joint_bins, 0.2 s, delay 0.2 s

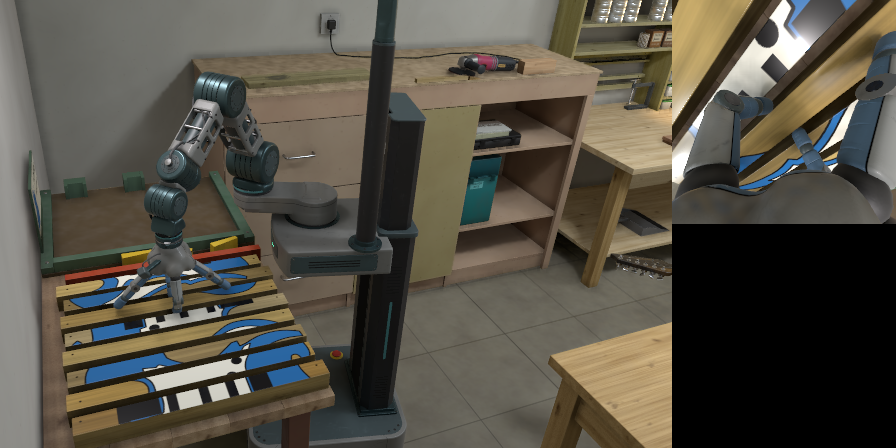R joints 7 -65 26 109 0 45 135, 424 297 870, 0 0 -100, 23 -97 0, 44, tips 0 -33 157, 125 0 138, 0 30 157, -125 0 138. Torso joints 579. Base. Camera 286 1529 1770, -17 -86 -49, -99 16 6

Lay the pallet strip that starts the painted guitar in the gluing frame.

128 128 128 128 128 128 128 38 128 137 124 124 128 132 128 112 121 132 128 132 128 128 128 128
